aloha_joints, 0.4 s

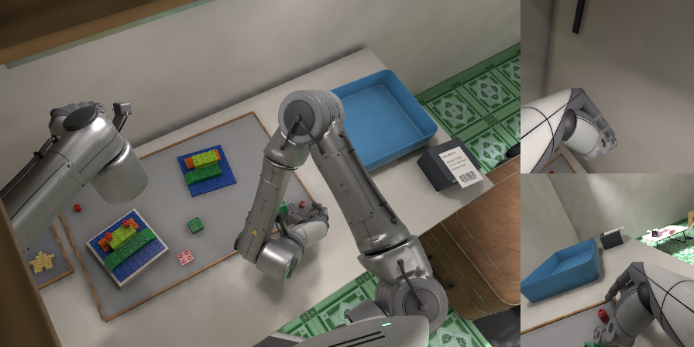R joints 106 29 -130 132 -100 98 80, 410 -295 35, 72 -38 -59, -48 -88 -1, 29, tips 13 19 134, 16 80 136, 7 47 80, -11 43 71. L joints 132 58 -107 102 -112 60 -28, 697 83 378, 63 -53 -57, -64 -77 0, 0, tips 17 -43 133, 19 -56 136, 7 -47 74, -11 -45 66. Torso joints 549. Camera 160 162 1065, 33 -35 -88, -56 -82 12
[2.309, 1.015, -1.861, 1.781, -1.953, 1.041, -0.494, 0.00, 0.017, -0.043, 0.133, 0.019, -0.056, 0.136, 0.007, -0.047, 0.074, -0.011, -0.045, 0.066, 1.850, 0.508, -2.271, 2.308, -1.738, 1.709, 1.390, 0.28, 0.013, 0.019, 0.134, 0.016, 0.080, 0.136, 0.007, 0.047, 0.080, -0.011, 0.043, 0.071, 0.549]

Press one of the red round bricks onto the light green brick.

[2.309, 1.016, -1.861, 1.781, -1.953, 1.042, -0.494, 0.00, 0.018, -0.046, 0.133, 0.019, -0.052, 0.134, 0.007, -0.047, 0.074, -0.011, -0.044, 0.066, 1.846, 0.514, -2.279, 2.296, -1.752, 1.704, 1.376, 0.16, 0.014, 0.025, 0.134, 0.017, 0.069, 0.135, 0.007, 0.047, 0.080, -0.011, 0.043, 0.071, 0.549]
